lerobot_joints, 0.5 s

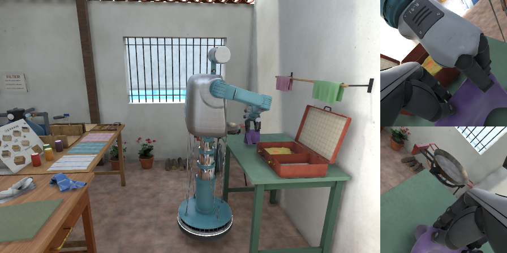R joints 79 3 -108 84 82 -33 -8, 366 129 138, 0 0 -100, -1 100 0, 4, tips 15 32 125, 22 50 125, 6 52 126. L joints 70 41 -91 88 103 -48 -56, 444 129 137, 0 0 -100, 0 100 0, 1, tips 16 -33 125, 22 -50 126, 4 -48 126. Torso joints 402. Base. Camera -260 -1624 682, 8 96 -27, 100 -8 0
{"right_j1.pos": 78.7, "right_j2.pos": 3.3, "right_j3.pos": -108.4, "right_j4.pos": 83.8, "right_j5.pos": 81.6, "right_j6.pos": -33.1, "right_j7.pos": -8.5, "right_grip.pos": 4, "right_thumb_x.pos": 15.3, "right_thumb_y.pos": 32.0, "right_thumb_z.pos": 124.9, "right_index_x.pos": 21.8, "right_index_y.pos": 49.6, "right_index_z.pos": 125.5, "right_middle_x.pos": 5.9, "right_middle_y.pos": 52.2, "right_middle_z.pos": 125.6, "left_j1.pos": 69.6, "left_j2.pos": 41.1, "left_j3.pos": -90.5, "left_j4.pos": 87.9, "left_j5.pos": 103.4, "left_j6.pos": -48.1, "left_j7.pos": -56.2, "left_grip.pos": 1, "left_thumb_x.pos": 16.0, "left_thumb_y.pos": -33.1, "left_thumb_z.pos": 125.4, "left_index_x.pos": 21.9, "left_index_y.pos": -49.8, "left_index_z.pos": 125.5, "left_middle_x.pos": 4.2, "left_middle_y.pos": -48.2, "left_middle_z.pos": 125.8, "t1.pos": 401.6, "forward.pos": 0.0, "left.pos": 0.0, "turn_left.pos": 0.0}

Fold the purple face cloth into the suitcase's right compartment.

{"right_j1.pos": 82.6, "right_j2.pos": 4.6, "right_j3.pos": -106.4, "right_j4.pos": 88.0, "right_j5.pos": 82.8, "right_j6.pos": -35.9, "right_j7.pos": -6.1, "right_grip.pos": 0, "right_thumb_x.pos": 18.7, "right_thumb_y.pos": 62.4, "right_thumb_z.pos": 112.3, "right_index_x.pos": 18.3, "right_index_y.pos": 29.3, "right_index_z.pos": 115.5, "right_middle_x.pos": 4.8, "right_middle_y.pos": 42.9, "right_middle_z.pos": 120.4, "left_j1.pos": 73.3, "left_j2.pos": 42.9, "left_j3.pos": -90.0, "left_j4.pos": 91.7, "left_j5.pos": 104.0, "left_j6.pos": -50.7, "left_j7.pos": -52.8, "left_grip.pos": 0, "left_thumb_x.pos": 18.6, "left_thumb_y.pos": -64.5, "left_thumb_z.pos": 111.8, "left_index_x.pos": 18.3, "left_index_y.pos": -29.0, "left_index_z.pos": 115.2, "left_middle_x.pos": 5.0, "left_middle_y.pos": -38.3, "left_middle_z.pos": 120.4, "t1.pos": 402.1, "forward.pos": -0.1, "left.pos": -0.1, "turn_left.pos": 0.0}
